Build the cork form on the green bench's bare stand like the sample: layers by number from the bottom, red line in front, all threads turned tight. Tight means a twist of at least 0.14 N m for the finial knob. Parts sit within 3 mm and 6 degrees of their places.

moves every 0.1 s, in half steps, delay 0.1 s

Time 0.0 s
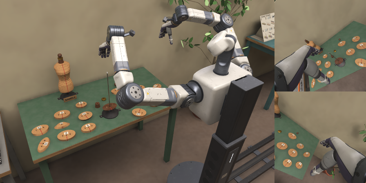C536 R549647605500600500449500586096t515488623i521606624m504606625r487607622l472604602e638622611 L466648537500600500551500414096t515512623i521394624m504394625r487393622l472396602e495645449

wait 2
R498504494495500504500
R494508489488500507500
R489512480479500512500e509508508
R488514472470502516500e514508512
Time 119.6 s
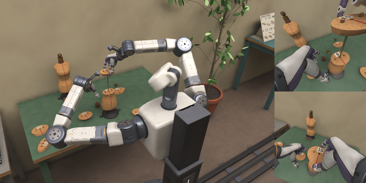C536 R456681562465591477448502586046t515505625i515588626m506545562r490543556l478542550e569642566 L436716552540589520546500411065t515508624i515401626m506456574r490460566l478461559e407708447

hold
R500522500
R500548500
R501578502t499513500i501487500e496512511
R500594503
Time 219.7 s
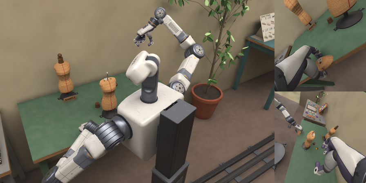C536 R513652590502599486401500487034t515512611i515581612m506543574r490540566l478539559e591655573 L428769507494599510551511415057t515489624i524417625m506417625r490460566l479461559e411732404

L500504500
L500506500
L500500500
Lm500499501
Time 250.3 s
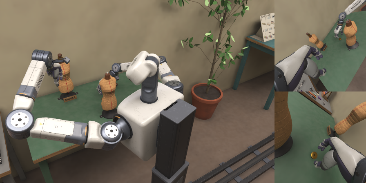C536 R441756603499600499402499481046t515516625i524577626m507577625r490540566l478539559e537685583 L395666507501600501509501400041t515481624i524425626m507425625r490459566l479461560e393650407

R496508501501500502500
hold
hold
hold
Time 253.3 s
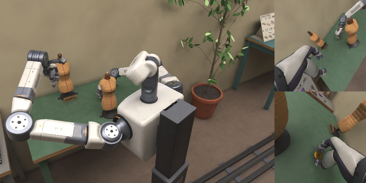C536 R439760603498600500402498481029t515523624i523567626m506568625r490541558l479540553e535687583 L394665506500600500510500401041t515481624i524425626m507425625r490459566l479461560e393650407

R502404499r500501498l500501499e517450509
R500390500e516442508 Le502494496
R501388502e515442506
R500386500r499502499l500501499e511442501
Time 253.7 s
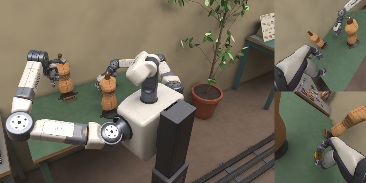C536 R439740603498600500402498481029t515523624i523567626m506568625r490542556l478541552e539676584 L394665506500600500510500401041t515481624i524425626m507425625r490459566l479461560e393649406

R500390500e507448499
R500388497e510450497
R502386493500504500500e510446497
R506390488500510500500e516444495
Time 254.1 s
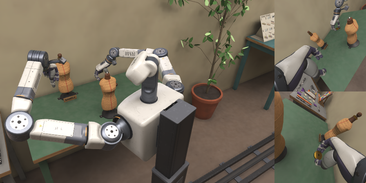C536 R439717603498600500402498482029t515523624i523567626m506568625r490543556l478542551e541666584 L393665506500600500510500401041t515481624i524425626m507425625r490459566l479461560e393649406

R508390481500516500500e518442494
R512394473500520500500e525440490
R514394466500524500500e528438488
R517396461499528498500e530436484
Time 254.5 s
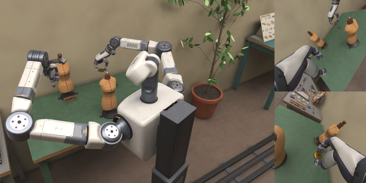C536 R442695598498600501400498496029t515523624i523567626m506568625r490543556l478542551e546654582 L394666506500600500510500401041t515481624i524425626m507425625r490459566l479461560e393650406

R519400457499532498500e528436480
R523410446500534500500e532438480
R528426432500534500500e535444477
R535452419498532501500e538450477
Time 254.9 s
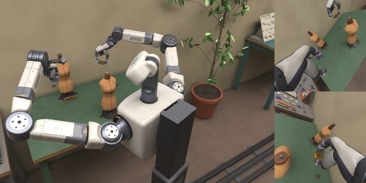C536 R447676585498600501402498522029t515523624i523567626m506568625r490543556l478542551e552641578 L394666506500600500510500401041t515481624i524425626m507425625r490459566l479461560e393649406

R537480412497530500500
R537504412499526498500
R534518417499520498500
R526522436500514500500
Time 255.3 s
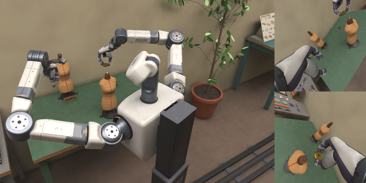C536 R454677567498600501407498537029t515523624i523567626m506568625r490543556l478542551e559635574 L394665506500600500510500401041t515481624i524425626m507425625r490459566l479461560e393650406

R518516455500510500500
R510508477
R503502490499502498500t500510498i500495498e499492496
Rt500508499i500496499m500496499e500494497
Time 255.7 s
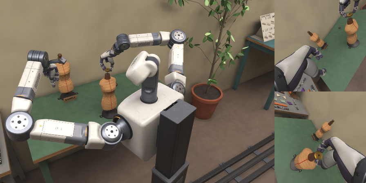C536 R456678563498600501409498541029t515523624i524566626m506568625r490543556l478542551e560634574 L394665506500600500510500401041t515481624i524425626m507425625r490459566l479461560e393650406

hold
hold
R500502500
R497506500
R494510499
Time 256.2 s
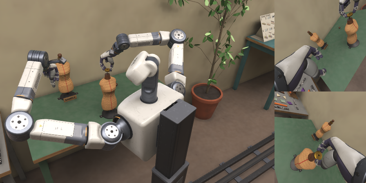C536 R456678563498600501409498541029t515523624i524567626m506568625r490543556l478542551e560633573 L394665506500600500510500401041t515481624i524425626m507425625r490459566l479461560e393650406

R494512499
R497510500
R500510500
R502512499
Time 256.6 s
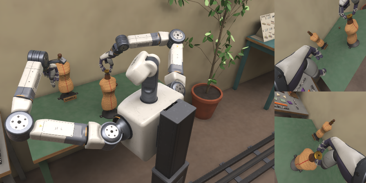C536 R455680563499600501409499541029t515523624i524567626m506568625r490543556l478542551e559634574 L394665506500600500510500401041t515481624i524425626m507425625r490459566l479461560e393649406

R500512500
R500512500
R500512500
R500512500
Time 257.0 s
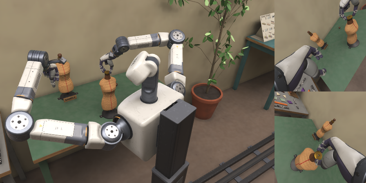C536 R455683563499600501409498541029t515523624i524567626m506568625r490543556l478542551e559635574 L394665506500600500510500401041t515481624i524425626m507425625r490459566l479461560e393650406

R500512500
R500508500
hold
R500502500
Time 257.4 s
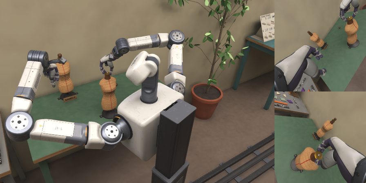C536 R455685563499600501409498541030t514523624i524567625m506568625r490543556l478542551e559635575 L394665506500600500510500401041t515481624i524425626m507425625r490459566l479461560e393649406

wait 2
Rt500504499i500498499m500498499
Rt501500500i500499500m500499500
Rt500498500i500502500m500502500
Rt500496500i500504500m500504500
Rt500493500i500511500m500509500r500499502l500499501
Rt500495500i500509500m500507500r501497503l501498505
Rt500498500i500505500r500499505l500499503
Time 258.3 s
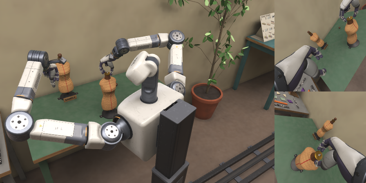C536 R455685563499600501409498541044t514516624i524576626m506576626r490542557l478541552e559636575 L394665506500600500510500401041t515481624i524425626m507425625r490459566l479461560e393650406

Rr500499503l501499506
Rr500501505l501499504
R500498500r500499505
R500494500r500499505l500500502
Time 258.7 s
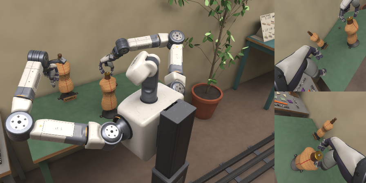C536 R455685563499600501409498541045t514517624i524577626m506577626r490541563l479539558e559635575 L394665506500600500510500401041t515481624i524425626m507425625r490459566l479461560e393650406

R500484500r500500502l500500501
R502470506r500500501l500500501e504486492
R502454516500504500500
R502460542500510500500
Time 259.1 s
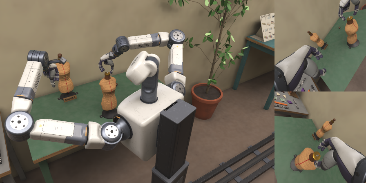C536 R456679564499600501409498541045t514517624i524577626m506577626r490540566l478539559e560633574 L394665506500600500510500401041t515481624i524425626m507425625r490459566l479461560e393649406

R501488573500516500500
R503526594499518498500
R503556597500518500500
R504572589500518500500e504530515
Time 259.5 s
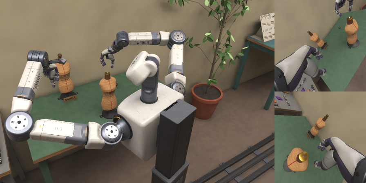C536 R456682581499600500414499551045t514517624i524577626m506577626r490540566l478539559e561637576 L394665506500600500510500401041t515481624i524425626m507425625r490459566l479461560e393649406

R505578580500518500500e500528513
R504582579500516500500e496530514
R502584577500516500500
R502582577500516500500
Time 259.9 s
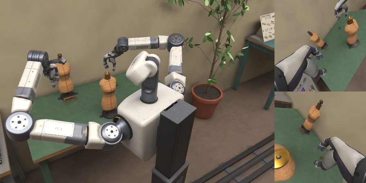C536 R457698597499600500421500561045t514517624i524577626m506577626r490540566l478539559e560644579 L394665506500600500510500401041t515481624i524425626m507425625r490459566l479461560e393650406

R504582576500516500500
R504584576503516500500
R504582576503516500500
R503580574500516500500
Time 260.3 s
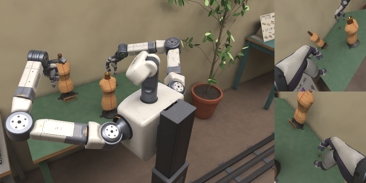C536 R458715612500600500428499570045t514517624i524577626m506577626r490540566l478539559e556651582 L394665506500600500510500401041t515481624i524425626m507425625r490459566l479461560e393649406

R504582576500516500500
R502584577500516500500
R502582577501516502500
R502582577501516502500
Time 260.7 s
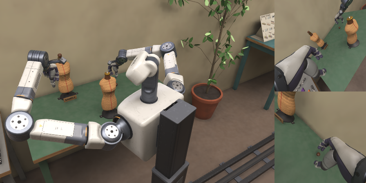C536 R459734630500600500438500578045t514517624i524577626m506577626r490540566l478539559e550660584 L394665506500600500510500401041t515481624i524425626m507425625r490459566l479461560e393649406

R503582574502514499500
R501580573502514499500
R501574568500514500500
R502562560501514502500
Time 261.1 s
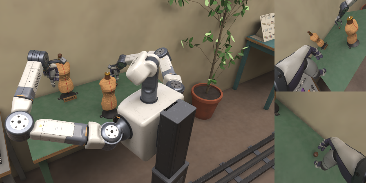C536 R459748643500600499444501583045t514517624i524577626m506577626r490540566l478539559e541671584 L394665506500600500510500401041t515481624i524425626m507425625r490459566l479461560e393649406

R502546544501510502500
R498526527501506502500
R499510511
R500502503
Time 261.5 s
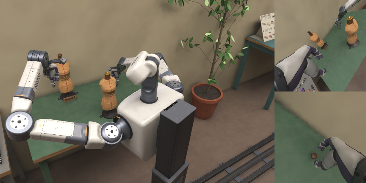C536 R459755649500600499449500586045t514517624i524577626m506577626r490540566l478539559e536678584 L394665506500600500510500401041t515481624i524425626m507425625r490459566l479461560e393649406

R500500500
hold
R500504500t501501500i500499500m500499500
R497518500t501505499i499497499m500497499
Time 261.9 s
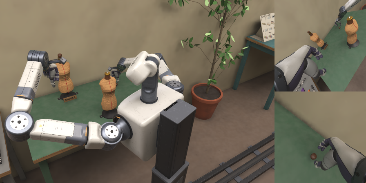C536 R459755649500600500449500586045t515517624i524576626m506577626r490540566l478539559e536678584 L394665506500600500510500401041t515481624i524425626m507425625r490459566l479461560e393650406

R497534500t500503500i500497500m500497500
R497542500t500504500i500498500m500498500
R500538500t500499500i500501500m500501500e485516497
R500530500t500499500i499500500m500499500
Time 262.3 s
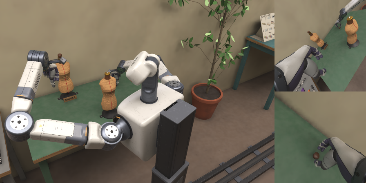C536 R459763649500600500449500586039t515520624i524574625m506575625r490540566l478539559e533682583 L394666506500600500510500401041t515481624i524425626m507425625r490459566l479461560e393650406

R500520500t500499500i499500500m500499500
R500512500i500499500m500499500
hold
hold
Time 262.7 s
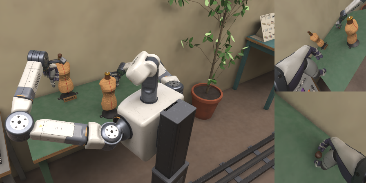C536 R459765649500600500449500586039t515520624i524574625m506574625r490540566l478539559e532683583 L394665506500600500510500401041t515481624i524425626m507425625r490459566l479461560e393650406

R500500500
hold
Rt500512500i500489500m500488500
hold
Rt500511500i500489500m500489500
Rt500502499i500499499m500499499
